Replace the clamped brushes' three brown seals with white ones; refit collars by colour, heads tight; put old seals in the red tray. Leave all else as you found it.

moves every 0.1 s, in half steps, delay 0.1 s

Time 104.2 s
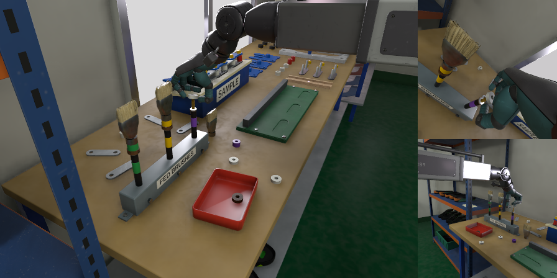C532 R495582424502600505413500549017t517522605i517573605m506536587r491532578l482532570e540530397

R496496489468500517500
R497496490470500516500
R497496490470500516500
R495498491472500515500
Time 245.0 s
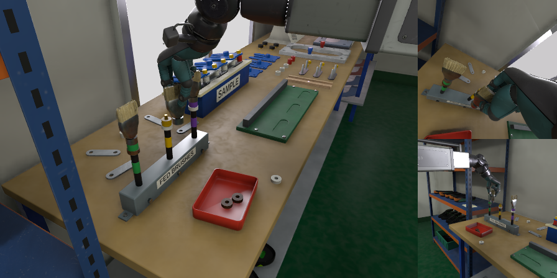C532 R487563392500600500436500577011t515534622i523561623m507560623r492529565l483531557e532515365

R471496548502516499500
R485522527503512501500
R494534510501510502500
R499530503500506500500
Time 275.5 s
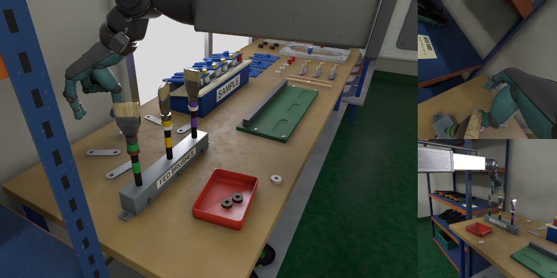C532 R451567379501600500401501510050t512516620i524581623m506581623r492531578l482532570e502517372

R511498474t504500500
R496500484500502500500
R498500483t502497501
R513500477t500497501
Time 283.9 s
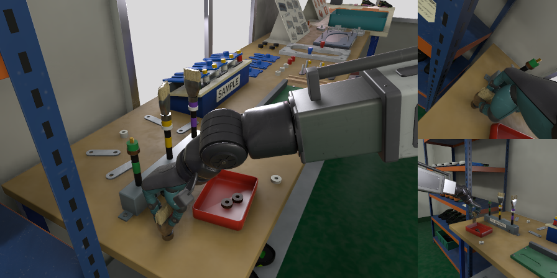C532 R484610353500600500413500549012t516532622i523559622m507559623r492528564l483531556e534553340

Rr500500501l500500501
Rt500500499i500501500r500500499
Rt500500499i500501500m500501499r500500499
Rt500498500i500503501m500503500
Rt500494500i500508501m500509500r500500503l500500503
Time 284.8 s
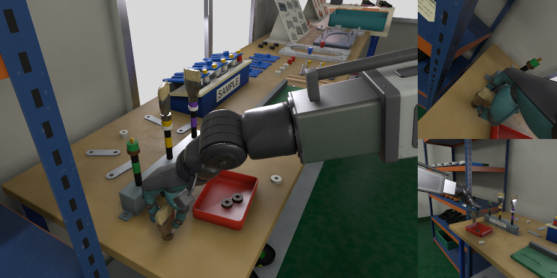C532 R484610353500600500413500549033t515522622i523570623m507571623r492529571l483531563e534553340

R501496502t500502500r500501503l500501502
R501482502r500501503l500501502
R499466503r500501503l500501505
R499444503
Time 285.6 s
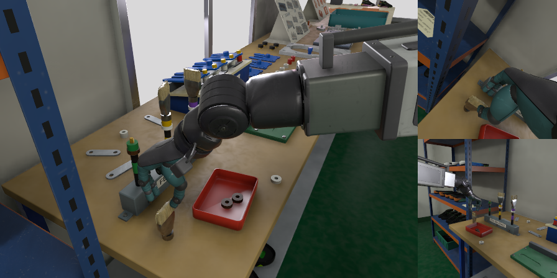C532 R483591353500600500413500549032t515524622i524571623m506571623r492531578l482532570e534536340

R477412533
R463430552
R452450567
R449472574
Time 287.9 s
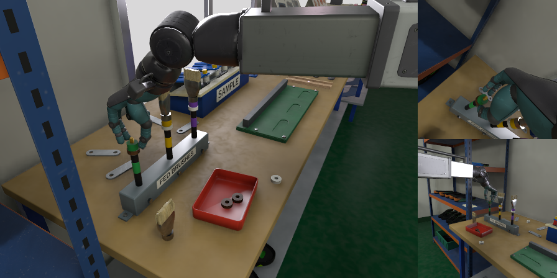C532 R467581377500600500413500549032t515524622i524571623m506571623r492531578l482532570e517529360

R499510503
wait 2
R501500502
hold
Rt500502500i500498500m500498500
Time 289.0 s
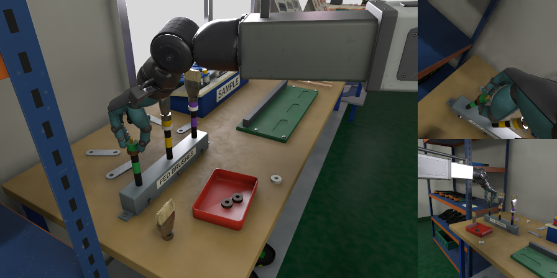C532 R467583377500600500413500549020t515530622i524565623m506565623r492531578l482532570e517531360

Rt500506498i500496499m500496499r500500497l500500499
Rt501511497i499495499m500495498r500499496l501499496
Rt501511496i499494499m500494498r500499496l502499496
Rt501511497i499494499m500494498r500499496l502500496
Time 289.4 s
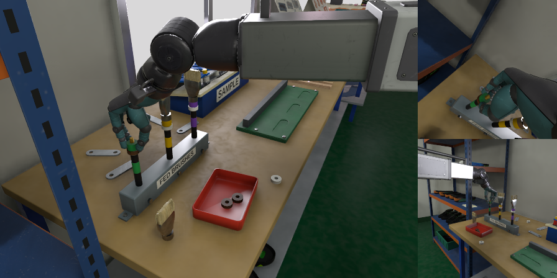C532 R467583377500600500413500549016t515532622i524563623m506563623r492531576l482531568e517531360

Ri499493499r500499496l502500496
Rr500499496l501499496
Rt501510497i499495499r500499496l501499496
Rt500507498i500497499m500497499r500499496l500499496
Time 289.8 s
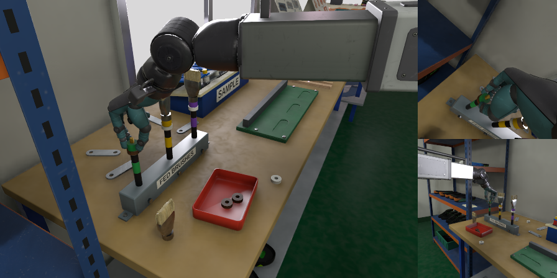C532 R467583377500600500413500549015t515532622i523562623m506562623r492530572l484531563e517531360

R499494503t500505498i500498499m500498499r500499496l500500498
R499488503t500504499i500499500m500499500r500500497l500501500
R501480502t500503499r499501499l500501503
R501476502t501504499r499501501l500501504
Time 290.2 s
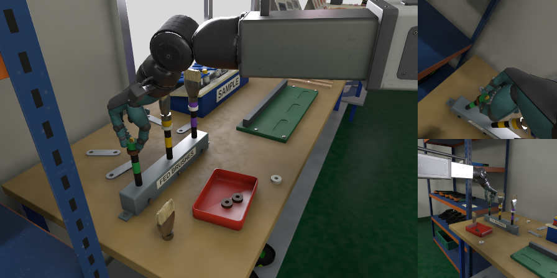C532 R467581377500600500413500549016t515531622i524563623m506563623r492529568l483530560e517530360

R501472502t501505499
R499468503
R499458503
R501446502t500503499r500500499
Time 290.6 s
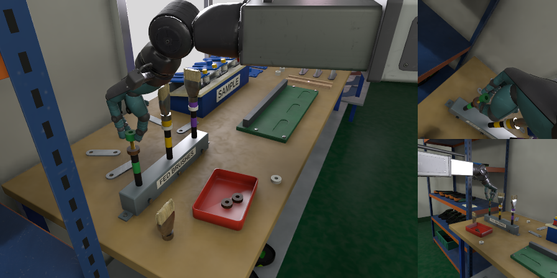C532 R467575377500600500413500549016t515532622i524563623m507563623r491530571l483531562e517523360

R501426502i500499500r500501500l500500502
R504416503t500502499r500500501l500500503
R515424507r500500501l500501503
R535448513t501504499
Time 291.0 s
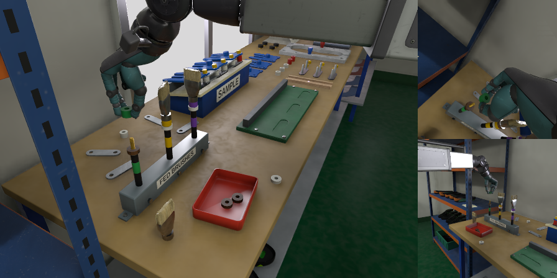C532 R467560377500600500413500549017t515531622i524563623m507563623r492530572l482531564e518510360

R559480520t501506498i499497499m500497498r500500499l501500501
R580510525t501508498m500496498r500500496l501500498
R591534528i499496499r500499496l501500497
R592548530t501511496i499494499m499495498r500499496l501500496
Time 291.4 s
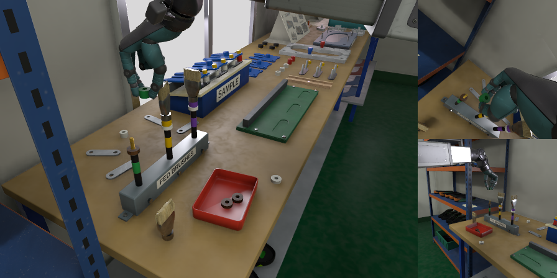C532 R478556380500600500413500549016t516532622i524563623m507562622r492530572l483531564e528509362

R586556533t501511496m499494498r500499496l501500496
R584560536t501511496r500499496
R578564542r500500496l501500497
R570566548
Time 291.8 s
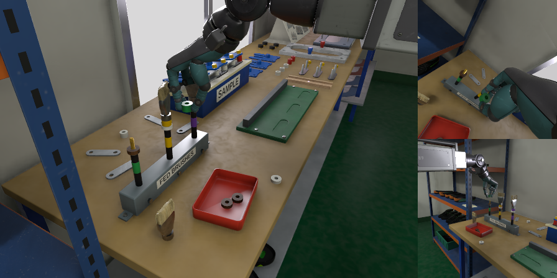C532 R499569387500600500413500549015t516532621i523563623m506562622r492529567l483531559e550521368

R562568555t501510497m500496498r500500497
R554572562
R545574566
R537578567t500509497i500496499m500496499r500500498
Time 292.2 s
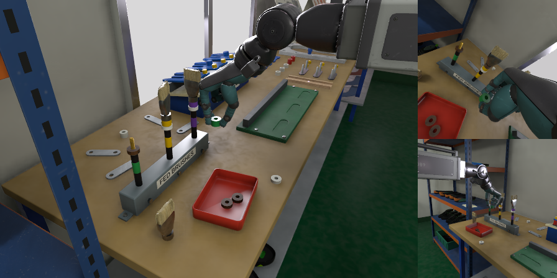C532 R510581397500600499413500549015t516532622i523563623m506562622r492529565l483531557e558529374

R529584562
R523590551
R515590535t501508498
R509586520t501507498
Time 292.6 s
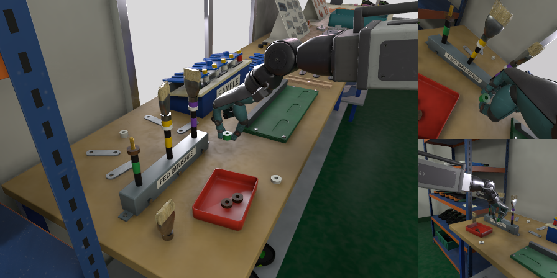C532 R517599409500600499413500549015t515532621i524562623m506562623r492528564l483531557e563543384

R502576508t501506498i499497499m500497498r499501499l500500501
R501562502m500498499l500500502
R498546501t500505498i499498499r499501501l501500503
R498532501t501508498i499497499m500497499l501500503
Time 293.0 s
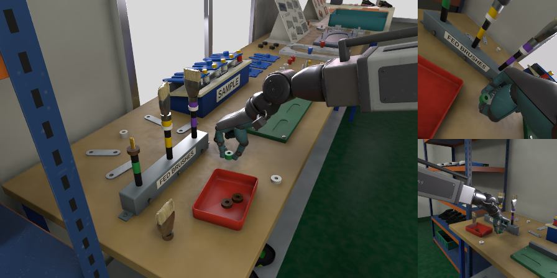C532 R518615411500600499413500549016t515532622i524562623m506562622r492529564l483531557e563557387

R500518500t501510497i499496499m500496499r500500499l501500501
Rt501511497i499494499m500495499r500500497
Rt501511497m500494498l501500499
hold
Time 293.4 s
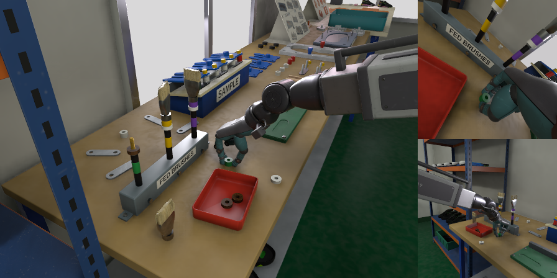C532 R518619411500600500413500549015t516533621i523563623m506563623r492529566l483531558e563560387

Rt501508498i500495499m500496499
Rt500503500i500499500m500499500r499500500l500500501
Rt500499500i500501500m500501500r500500501
hold
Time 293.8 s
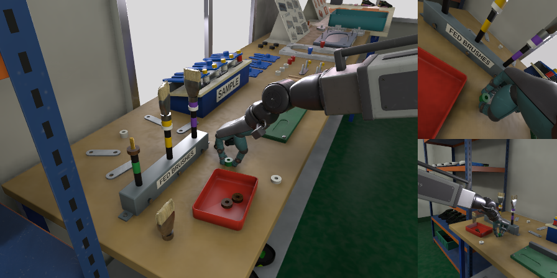C532 R518619411500600500413500549015t516533622i524564623m506562623r492529565l483531557e563560387

Rt500498500i500501500m500501500
Rt500498500i500501500m500502500
Rt500496500i500503500m500504500
Rt500491500i500507499m500509500r500500503l500500504
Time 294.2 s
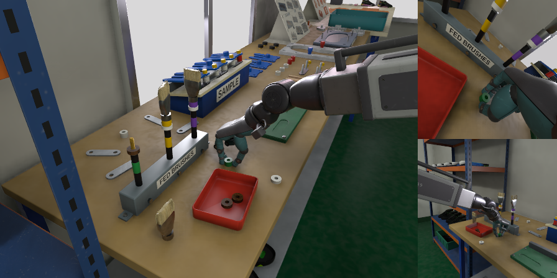C532 R518619411500600500413500549017t516532621i524565623m506563622r492529566l483531558e563560387

Rt500489501i500506500m500510501
Rt499489501m500510501r499499506l500501509
Rt499492501i500501500m500507501r499500505l500501505
Rt499494501m500506501r499500505l500502505
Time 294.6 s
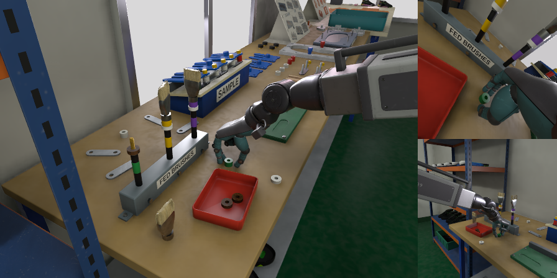C532 R518619411500600500413500549031t516525621i524571623m506571622r492529570l482531562e563560387

R499498503t499495501r500501503l500501502
R499482503t500500501m500500501r500502504l500501505
R498458501t500506500i500498500m500498500
R498430501t501512498i500495500m500494499r500501498l501499500
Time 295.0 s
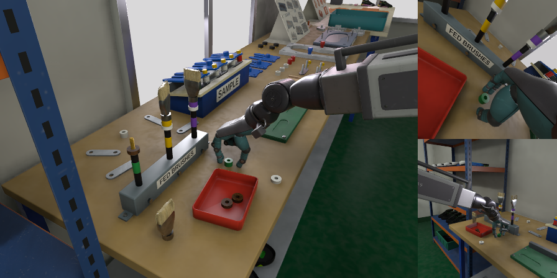C532 R518617411500600500413500549037t515521622i524571623m506575623r492530577l482532568e563557387

R497410499t500502500i500501500m500498500r500501501l500500502
R495398491i500502500m500499500
R489392481
R481398465
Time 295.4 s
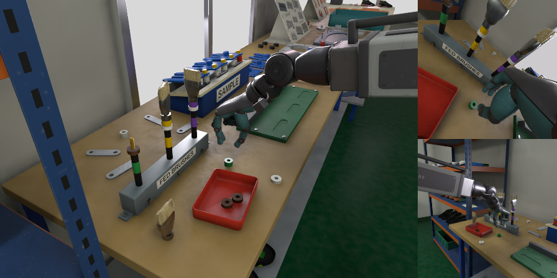C532 R518600410500600500413500549030t515526622i524570623m506572623r492531578l482532570e563545386

R472406449
R462418434
R453426427
R441432430
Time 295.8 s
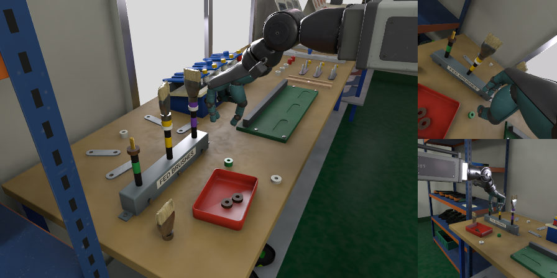C532 R511579398500600500413500549032t515524622i524571623m506572623r492532579l482532571e558526374

R430436438
R418440449
R411444458
R406448465
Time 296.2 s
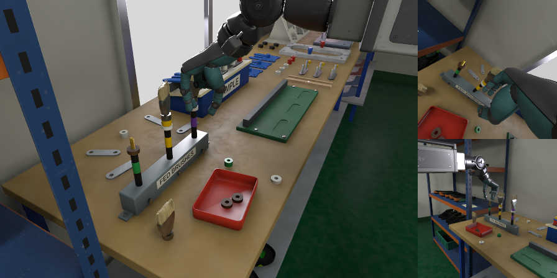C532 R496565386500600500413500549032t515524622i524571623m506572623r492532579l482532571e543515365

R401454470
R401470474
R407494476
R428528480
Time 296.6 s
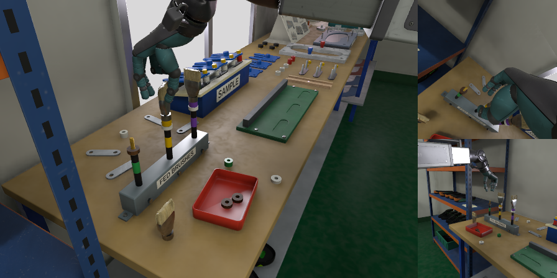C532 R479557380501600500413501549032t515524622i524571623m506572623r492532579l482532571e528510362

R450560488
R475586496
R491596500
R501588502
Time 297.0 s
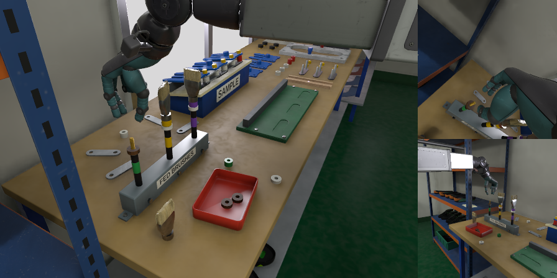C532 R467571377500600500413501549032t515524622i524571623m506572623r492532579l482532571e517523360

R501572502
R501554502
R501538502
R501520502
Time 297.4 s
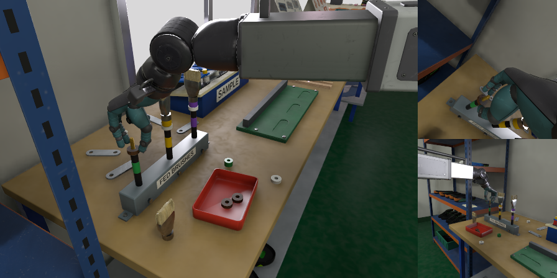C532 R467584376500600500413500549032t515524622i524571623m506572623r492532579l482532571e517532360

hold
hold
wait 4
Rt500504500i500496500m500497500
Rt500506500i500494500m500495500
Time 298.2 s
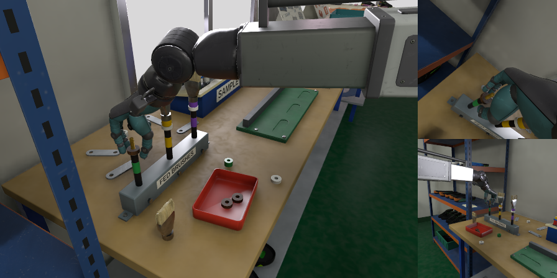C532 R467586376500600500413500549032t515524622i524571623m506572623r492532579l482532571e517534360

Ri500494500m500495500
Rt500505500i500494500m500495500
Rt500505500i500494499m500495500
Rt500500499i500499500m500495500
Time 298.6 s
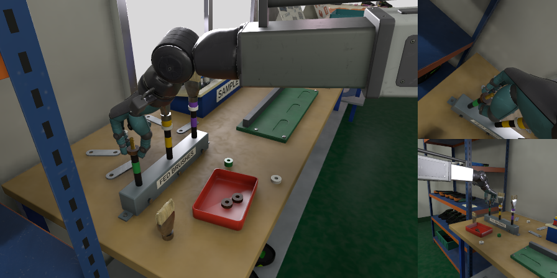C532 R467586376500600500413500549021t515530622i524565623m506566623r492532579l482532571e517534360

Rt501506498i499496499m500498499r500500499l501500500
Rt502516494i498491498m500493497r500499496l501500497
Rt502520493i498488498m500491496l502499496
Rr500499496
Rt502519493r500499496l502499496
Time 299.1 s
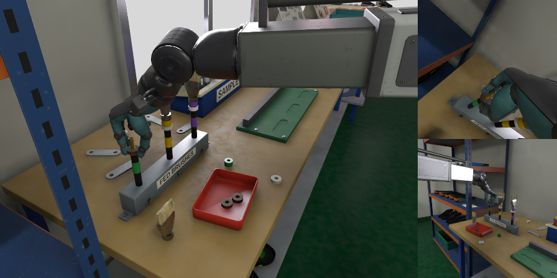C532 R467586376500600500413500549017t515532622i524564623m506564623r492531576l483532567e517534360

Rr500499496l501499496
Rt502520492i498489497m499491496r500499496l501499496
Rr500499496l501499496
Rt502521492i498488497m500490496r500499496l501500496
R500496504i498487497m500490496r500499496
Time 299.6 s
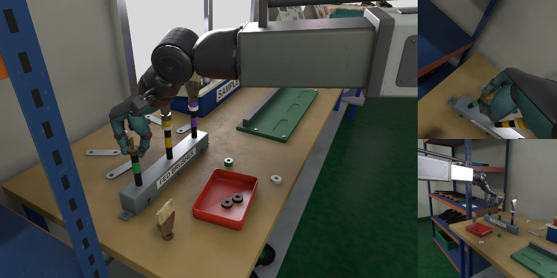C532 R467586376500600500413500549017t515532622i524564623m506564623r492529571l484530561e517534360

R500492504t503522492r500499496
R501488502t503522491r500499496l500501498
R501482502t503525489i498486496m500489495r500500496
R501476502t503527488m500488495
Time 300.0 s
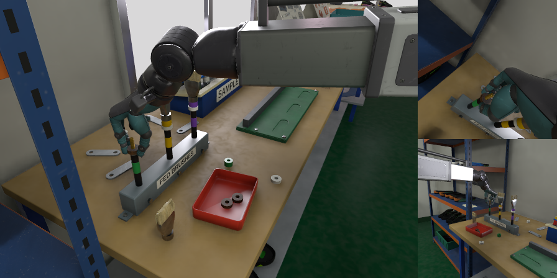C532 R467585376500600500413500549017t515531622i523563623m506564623r492528567l484531558e517533360

R501474502r500500497
R501476502m499487494r500500497
Rt503525489
hold
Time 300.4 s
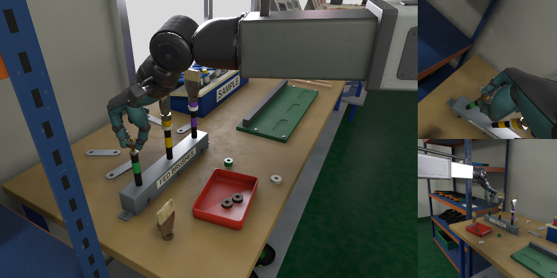C532 R467581376500600500413500549016t515533621i524562623m507565623r492528565l483531557e517530360

R502496504
hold
hold
hold
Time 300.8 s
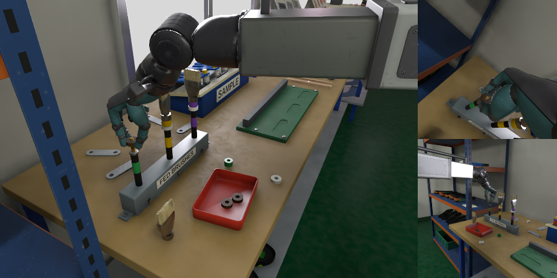C532 R467581376500600500413500549016t516533621i524562623m506564623r492528564l483531557e517529360

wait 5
R502500504t500513495i499493498m500493497r500500499
Rt499500500i500499500m500501500r500500501l500500501
Rt500499500i500501500r499500500l500500499
Rr500500499l501500500
Rt500499500i499500500m500500499r500500499l501500500
Ri500501500m500501500
Rt500495500i500507500m500505500r500500501l500500501
Rt499492499i500510499m500506500r499501506l499500505
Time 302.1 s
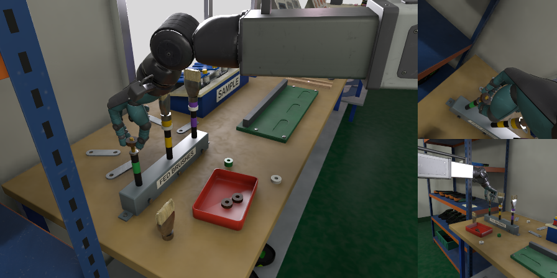C532 R467581377500600500413500549021t516530622i524565623m506567623r493528565l483531556e517529360

Rt499494500i500506499m500504500l500499507
Rt499497500i500501499m500501500r499503507l499501507
Rr500502507l500500504
Rt500501500r500502506
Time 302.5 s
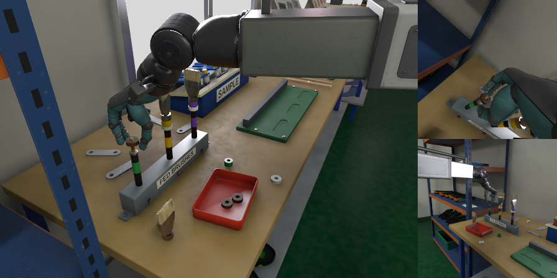C532 R467581377500600500413500549034t515523622i524573623m506572623r492530571l483531562e517530360

Rl500501506
Rl500502506
Rr500500501
hold
